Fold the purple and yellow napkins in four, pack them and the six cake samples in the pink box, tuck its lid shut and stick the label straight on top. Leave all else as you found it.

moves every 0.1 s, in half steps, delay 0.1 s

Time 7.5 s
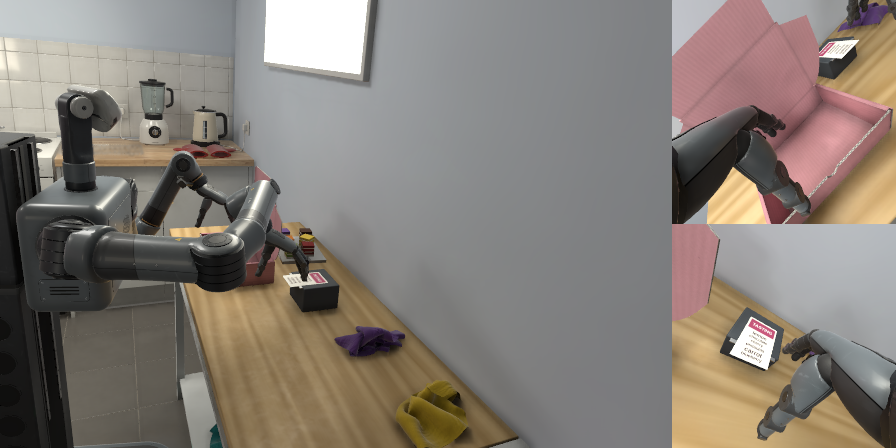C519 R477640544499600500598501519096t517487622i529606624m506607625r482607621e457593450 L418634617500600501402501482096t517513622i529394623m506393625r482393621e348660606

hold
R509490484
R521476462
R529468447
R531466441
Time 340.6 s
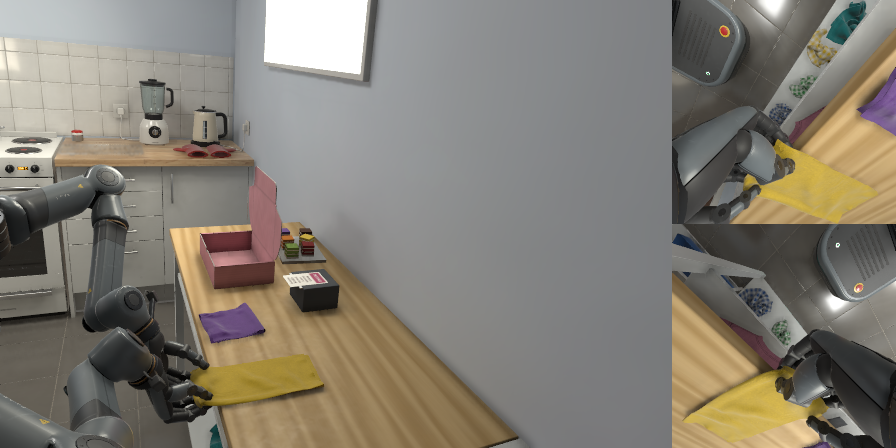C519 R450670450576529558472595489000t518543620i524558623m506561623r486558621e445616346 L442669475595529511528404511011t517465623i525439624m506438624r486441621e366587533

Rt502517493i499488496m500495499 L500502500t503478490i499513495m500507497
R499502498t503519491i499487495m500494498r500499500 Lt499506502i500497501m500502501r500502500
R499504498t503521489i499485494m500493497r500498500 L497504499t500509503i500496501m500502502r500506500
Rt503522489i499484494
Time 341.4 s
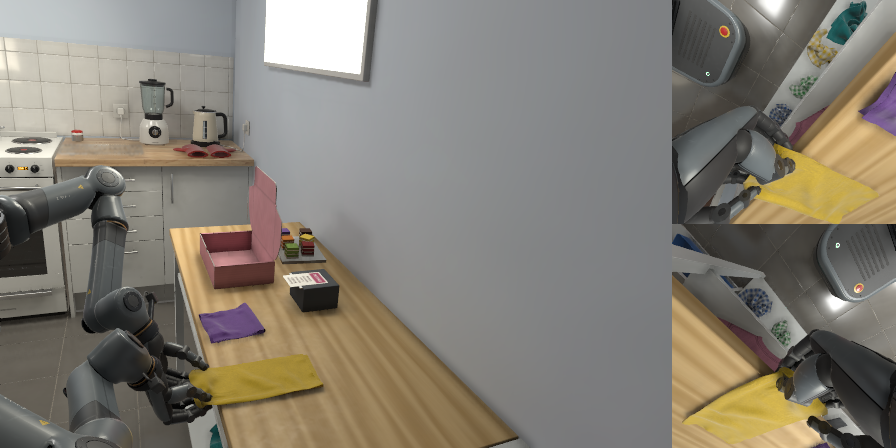C519 R450671450576529558472595489000t516543621i524557624m506560623r487555621e444616346 L442670475595529511528404511006t517466623i525439625m506447625r487451622e366588533

Lt501492498i500505499m500502499r500497499
Rm500492497 Lt502481493i499511496m500504497r500497499
Lt504471487i499517493m500506496r500498500
Rm500491497 Lt503473487i499515494m500508496
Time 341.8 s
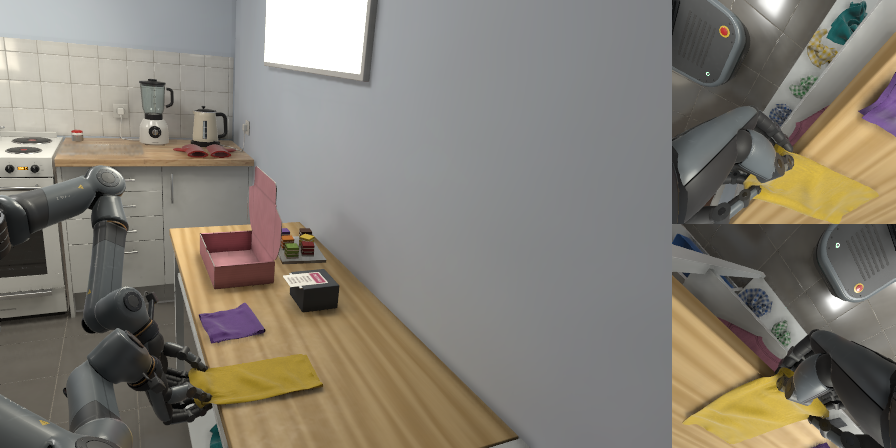C519 R450671450576529558472595489000t516544621i524557624m506559624r487554621e444616346 L442670475595529511528404511000t518459622i524444623m506450624r487450621e366588533

Rr500499500
Rt505523488
Rt505524488i499482492 Lt503475487i499514494m500510495r500501500
Lt503474487e493516504
Le483536511
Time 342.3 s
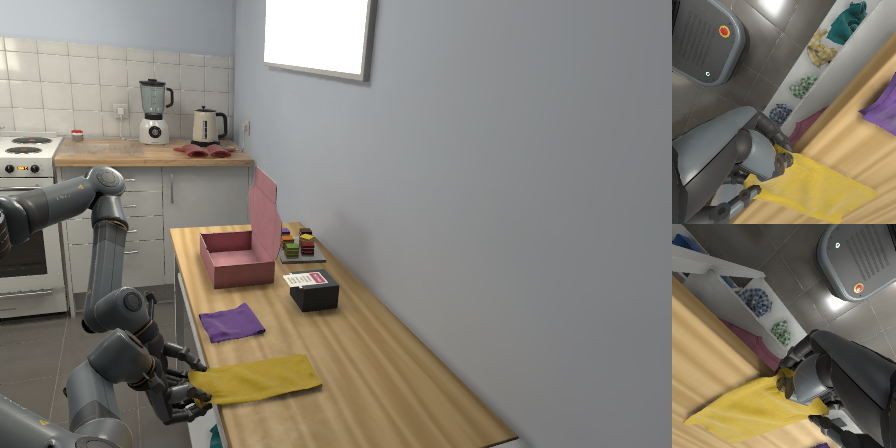C519 R450670450576529558472595489000t515544621i524557624m506559624r487553621e444616346 L442670475595529511528404511000t518458622i524444624m506450624r487450621e366588533

L500498500e476552514
Rm500491496 Li499515494e474556515
L501498502499500498500r500501500e473554511
Le471560507
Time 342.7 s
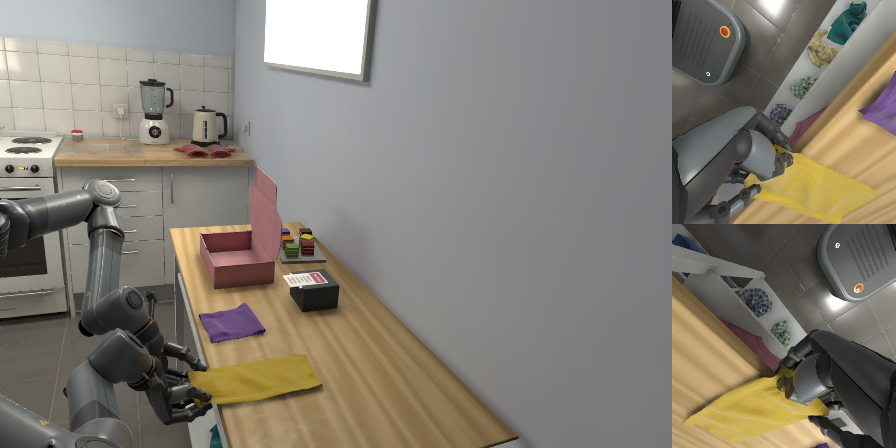C519 R450670450576529558472595489000t515544621i524557624m506559624r487553621e444616346 L442670475595529511528405511000t518458622i524444624m506449624r487451621e361597536

L500498500e472562504
L500498500e476558499
L501498502e473562496
L501498502501498497500e472562494
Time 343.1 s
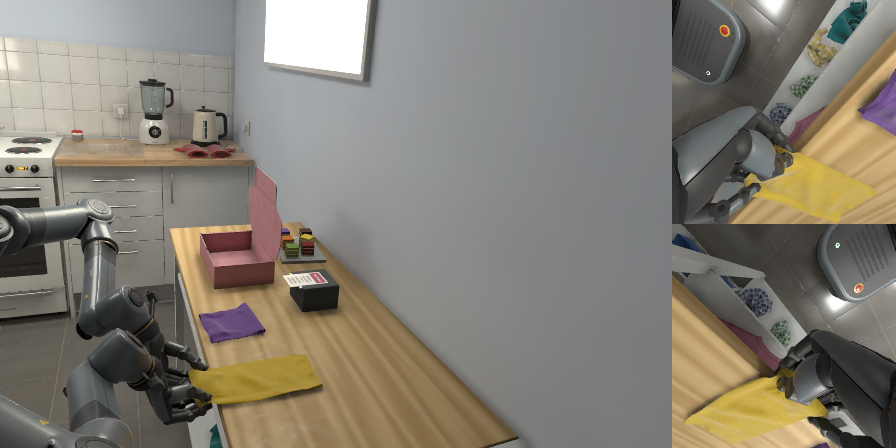C519 R450670450576529558472595489000t515544621i524557624m506559624r487553621e444616346 L442670475595529511528405510000t518458622i524444624m506450625r487451621e355610537

L501498502e473562492
L501496502m500511495e473560489
R498490497 L498490504498500501500e479532494
R497478495499498503500 L495478503i499515493
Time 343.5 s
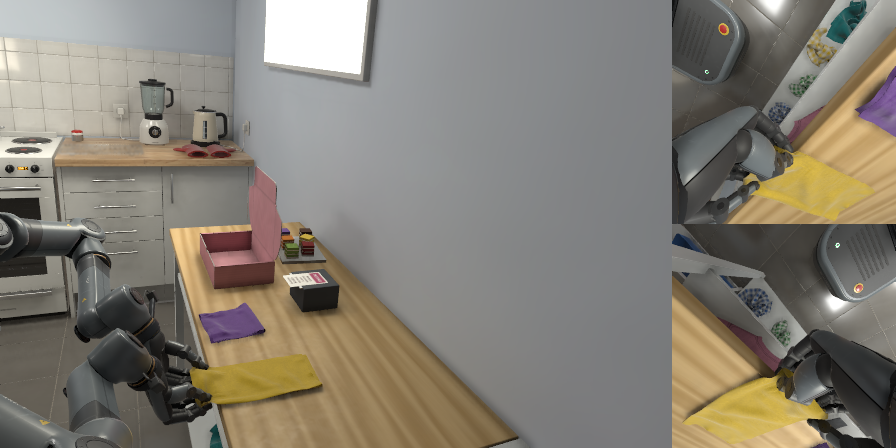C519 R450670450576529558472595489000t515544621i524557624m506559624r487553621e444616346 L442670475595529511528405511000t518458622i524444624m506450625r487451621e349623535

R498474494499498506500 L492472503498502501500t503473487
R498474494498498504500 L492472503498502504500
R498474494498500504500 L494472502498502504500r500502499
R497474495499500506500 L493470500498500504500i499516493e499484506
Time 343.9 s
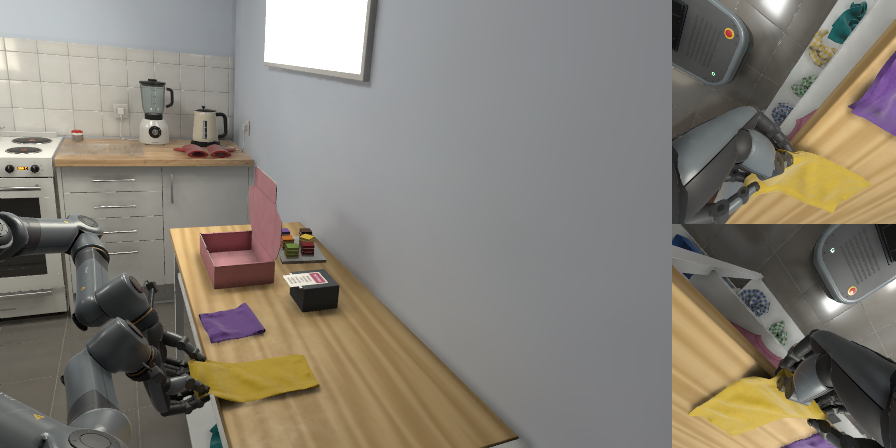C519 R449665449574532560469594488000t515544621i524557624m506559624r487553621e445612344 L441664475595531509530405512000t518458622i524444624m506450625r487450622e348621536

R496474493499500506500 L494468499498500504500e489536491
R496474493496500505500 L494468499498500504500e477600465
R494474494496500505500 L493470504496498505500m500512494e476624446
R492474496496500505500 L492470506496496505500e488614436
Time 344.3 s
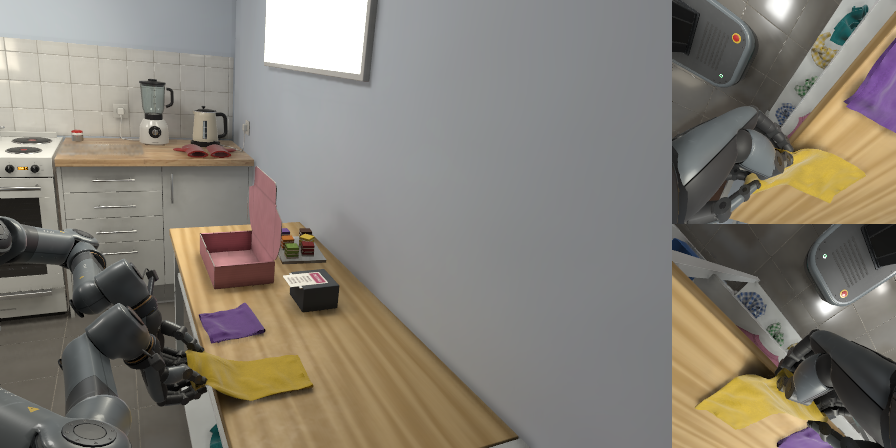C519 R447659448572536560465593486000t515544621i524557624m506559624r487553621e445608344 L439658474593535507534407513000t518457622i524444624m506449625r487450622e346630533

R490474499496500505500e492544498 L493470504498496504500e499594433
R494474494497502507500e477606494 L494470502498496504500e508574437
R498474489497502509500e478586496 L494470499497498507500e520548451
R501472490497502509500e489536502 L494468499496498508500e527520472
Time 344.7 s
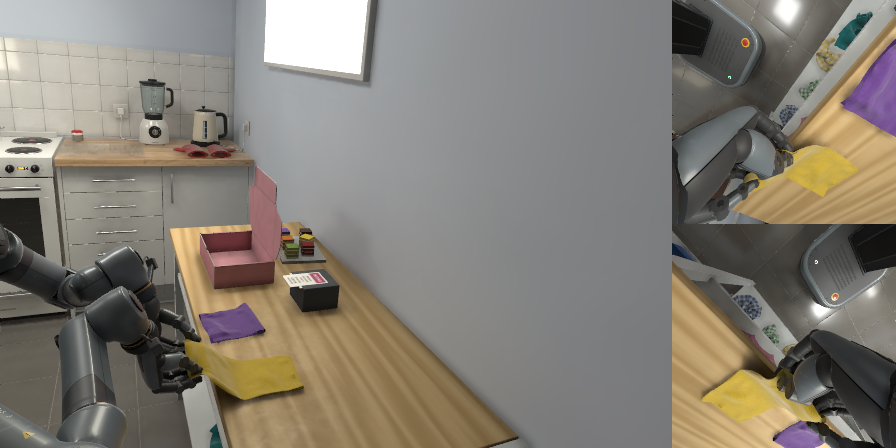C519 R445653448570540559461591485000t515543621i524556624m506559624r487553621e443617343 L438652473592539506538409516000t518457622i524444624m506449626r487450622e345651519

R500470493494502509500e502504506 L496466501497498509500t503473486
R498470494494502509500 L496466501495500511500e537482504
R499468496495502511500 L497464499495500511500e534468518
R499470496495500511500 L496466498495500511500e530462523
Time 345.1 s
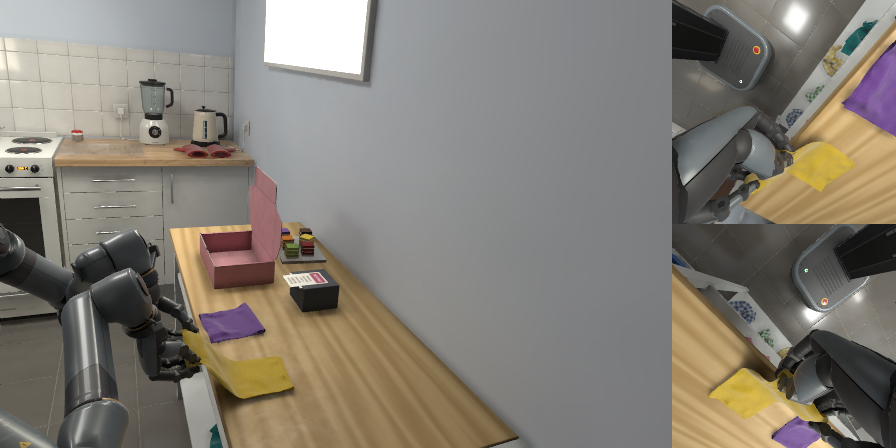C519 R445646448567547557454587482000t514543621i524555624m506559624r487553621e443620345 L437645473588546505545413519000t518457622i524444624m506449626r487450622e352652516

R499480496 L497476499e518474517
hold
R501500497498502501500
hold
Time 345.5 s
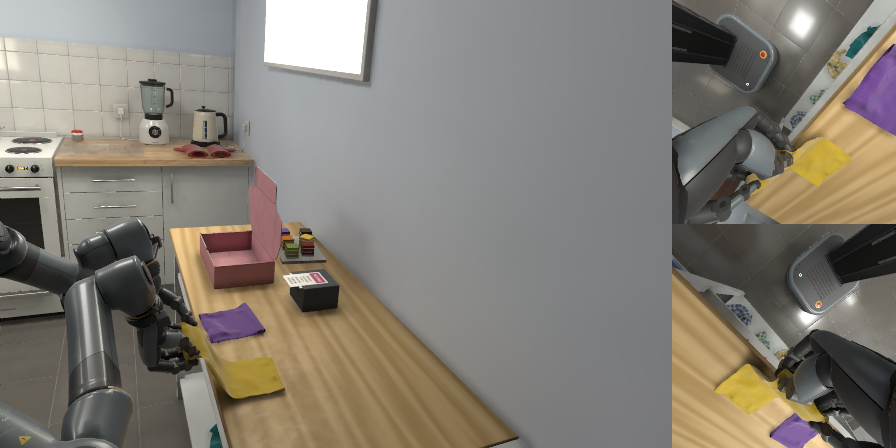C519 R444643447565550557451585480000t514543621i524555624m506559624r487553621e444618346 L436642472587550504548415520000t518457622i524444624m506449626r487450622e356647519

hold
R517498503499500506500 L513498506499500506500e513480513
R530494509497500509500 L526498509496502512500e524462522
R537492512494500513500 L530500513497502517500e527454523
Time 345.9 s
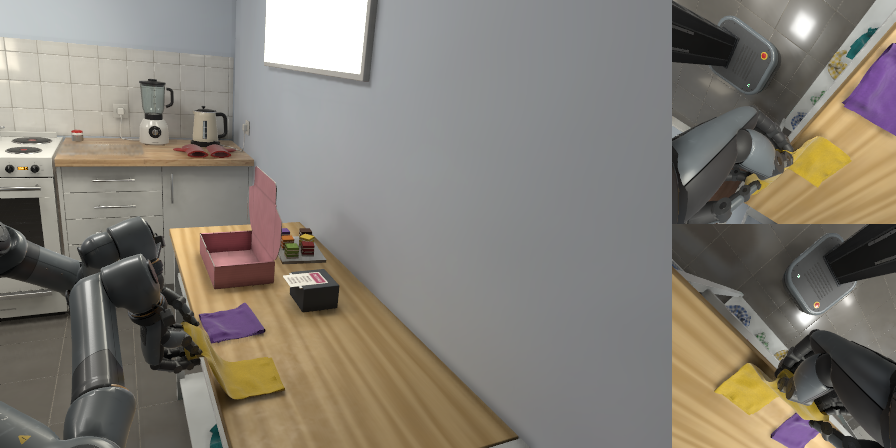C519 R446643448564553556449583480000t514543621i524555624m506559624r487553621e444617346 L438641473585552504551416520000t518457622i524444624m506450626r487450622e357645520

R537494512494500513500 L530500513498502516500e526452521
R534498511494500513500 L529502512497502514500e522456519
R531502511494500513500 L530504509494502513500e521456517
R531504511494500513500 L531504511494500513500e520454516
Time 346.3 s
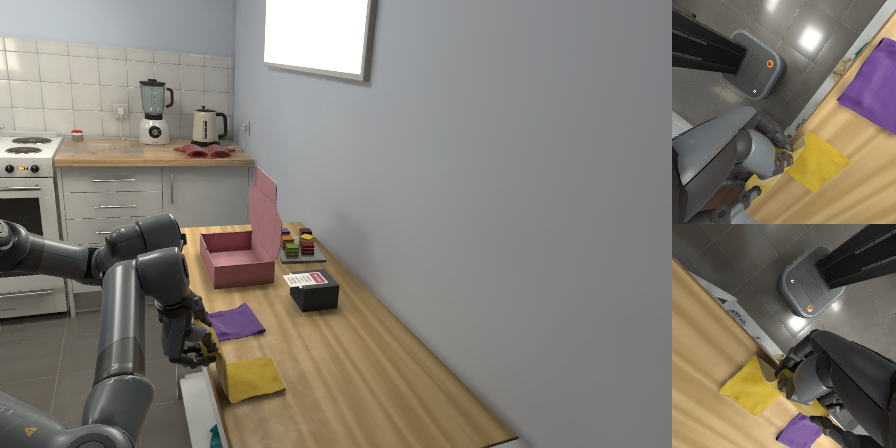C519 R454643451558561554441577476000t514543621i524555624m506559624r487553621e445616349 L444642476578562501560423522000t518457622i524444624m506450626r487451621e363636524

R531504511494502513500 L531504511494500513500e521454513
R529504512494502513500 L529504512494500513500e521456510
R529506512494500513500 L529506512493500514500e522460507
R528510510494500513500r500499500 L529510512493500514500e523472499
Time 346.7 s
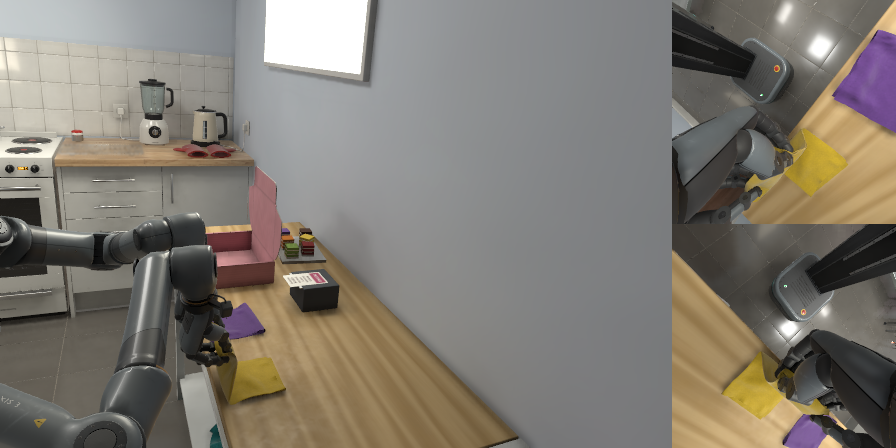C519 R460644453552569551433569474000t514544621i524556624m506559624r487553621e446615354 L451644478572570499568431525000t518457622i524444624m506450626r487452621e367627527

R527514511494500513500 L527512511496500515500
R526516509494500513500 L526516509496500515500
R524516508496500515500 L524516508494500513500e523482492
R526516509496500515500 L524516508494500513500e521472496
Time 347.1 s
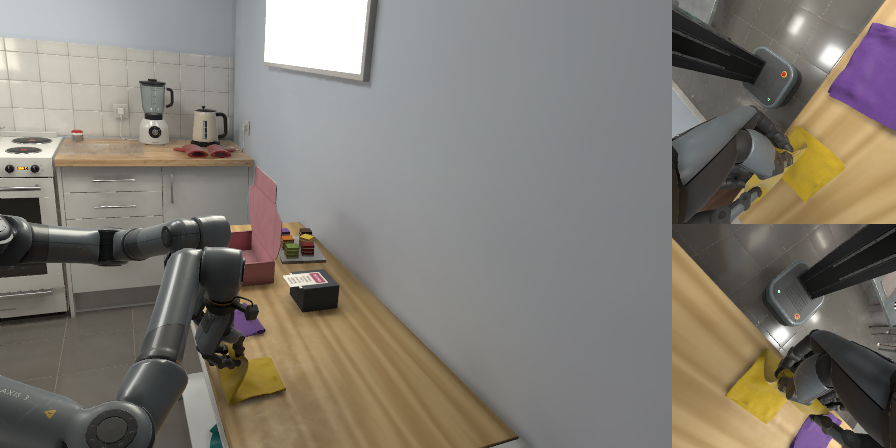C519 R466647455544576547426560471000t514544621i524556624m506559624r487552621e447615359 L456647481563577496575440528000t518457622i524444624m506450626r487452621e372623525

R524516511494500513500 L524516511494500513500e523478492
R520518508494500513500 L521518510494500513500
R517520508494500513500 L517520508494500513500
R516522506495500511500 L516522506496500512500
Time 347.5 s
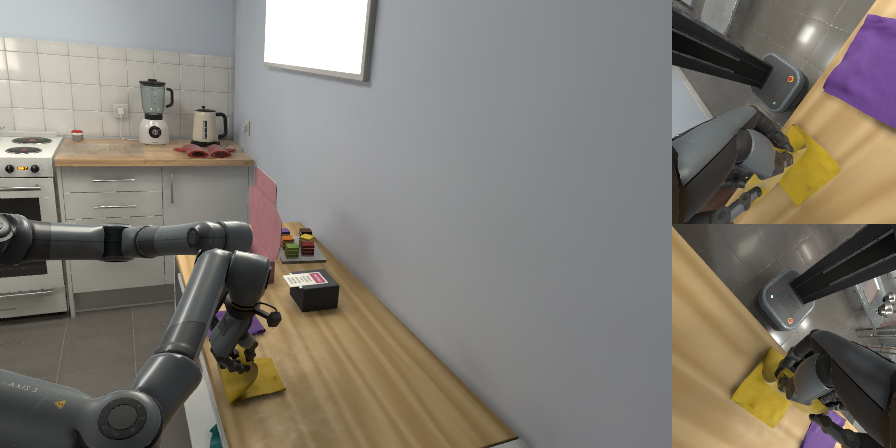C519 R470652457535583544420551469000t513544621i524556624m506559624r487552621e448615364 L461651483555583492581450531000t518457622i524444624m506450626r487452621e377619523

R515522504495500511500 L516522506495500511500
R516522506496500512500 L514522507495500511500
R514520507495500511500 L513520506495500511500
R508512504497500507500 L508512504497500507500
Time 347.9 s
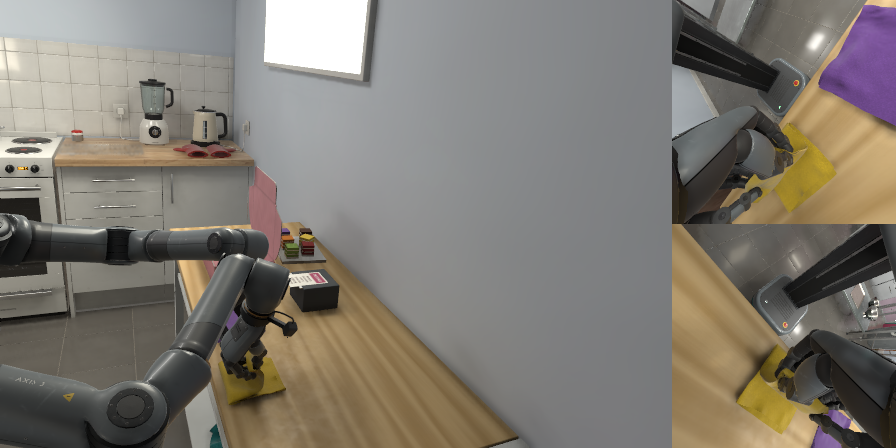C519 R474657458527587541416542467000t513544621i524556624m506559624r487552621e448616369 L464656484547587489585458533000t518457622i524444624m506450626r487452621e382619519

L503504501
hold
hold
hold
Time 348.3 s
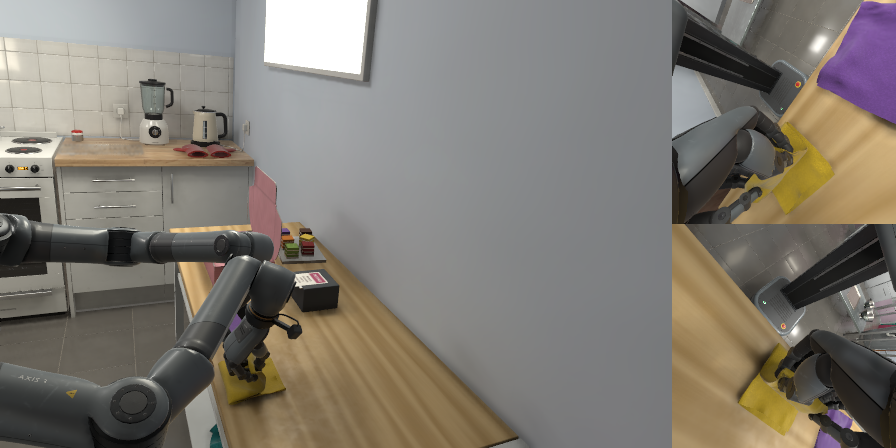C519 R474658459525588541415540466000t513544621i524556624m506559624r487552621e447616371 L465657484546588488586460533000t518457622i524444624m506450626r487452621e383619518

hold
R491490494501500494500 L491488497502498496500
R482478491505500489500 L481476493503498491500
R476472489506500487500 L476472492506500487500
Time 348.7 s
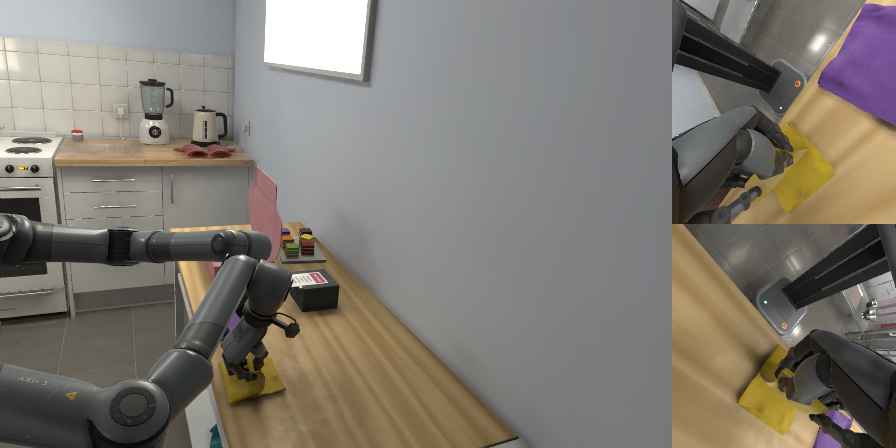C519 R473656458528587541416543467000t513544621i524556624m506559624r487552621e448616370 L464656484548587490584458533000t518457622i524444624m506450626r487452621e382619519

R477472491504500488500 L476472492506500487500
R480474492504500488500 L477474494504500488500
R477476491505500489500 L478476493504500488500
R472480487506500487500 L472480490506500487500
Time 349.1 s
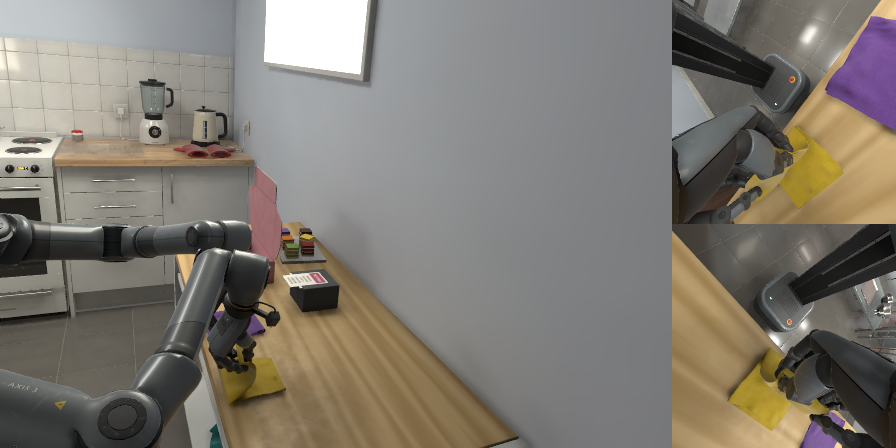C519 R468650456536582545421552469000t513544621i524556624m506559624r487552621e448615364 L459650482556582493580448531000t518457622i524444624m506450626r487452621e377619523

R467484486506500484500 L467482486506500487500
R464484486506500484500 L465482487506500484500
R466486484506500484500 L465484487506500484500
R467486486506500484500 L465486487506500484500
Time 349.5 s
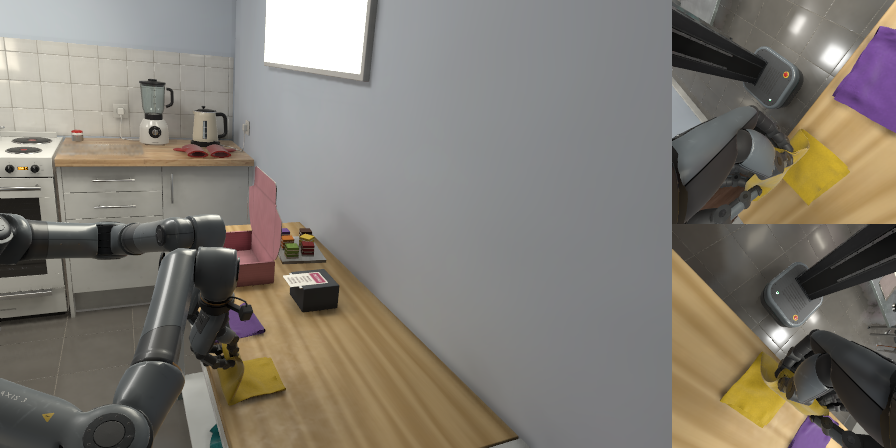C519 R461646454545575548427562471000t513544621i524556624m506559624r487552621e447615358 L452646479565575496573438528000t517457622i524444624m506450626r487452621e371619528

R470488487506500487500 L469488489506500487500
R492500496502500499500 L491498497502500499500
R516512506495500511500 L514512507495500511500
R529518512492500517500 L529520512492500517500
